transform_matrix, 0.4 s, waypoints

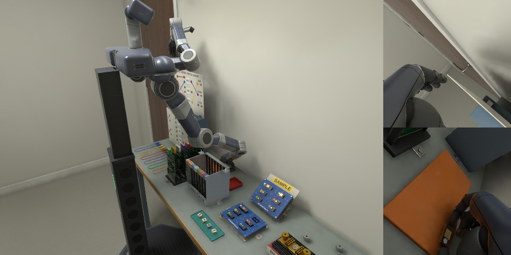R 493 -75 7, 20 7 -98, -18 98 3, 24, tips 16 20 106, 17 74 107, 6 44 74, -10 40 66, -21 39 59. L 391 382 645, 0 0 -100, -25 -97 0, 96, tips 15 12 123, 21 -106 124, 4 -106 125, -13 -107 122, -28 -104 102. Base. Camera -238 -1166 846, 38 84 -39, 90 -43 -5
right matrix: -0.963 -0.183 0.199 0.493 -0.174 0.983 0.066 -0.075 -0.207 0.029 -0.978 0.007; gripper: 0.024; thumb: 0.016 0.020 0.106; index: 0.017 0.074 0.107; middle: 0.006 0.044 0.074; ring: -0.010 0.040 0.066; little: -0.021 0.039 0.059
left matrix: 0.968 -0.250 0.000 0.391 -0.250 -0.968 0.001 0.382 -0.001 -0.001 -1.000 0.645; gripper: 0.096; thumb: 0.015 0.012 0.123; index: 0.021 -0.106 0.124; middle: 0.004 -0.106 0.125; ring: -0.013 -0.107 0.122; little: -0.028 -0.104 0.102
base: 0.000 0.000 0.000

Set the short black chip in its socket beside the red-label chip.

right matrix: -0.966 -0.176 0.191 0.493 -0.166 0.984 0.068 -0.076 -0.199 0.034 -0.979 0.003; gripper: 0.020; thumb: 0.017 0.023 0.107; index: 0.017 0.070 0.108; ring: -0.010 0.041 0.066; little: -0.022 0.039 0.060
left matrix: 0.967 -0.255 -0.001 0.392 -0.255 -0.967 0.000 0.382 -0.001 0.000 -1.000 0.645
base: -0.001 0.000 0.000
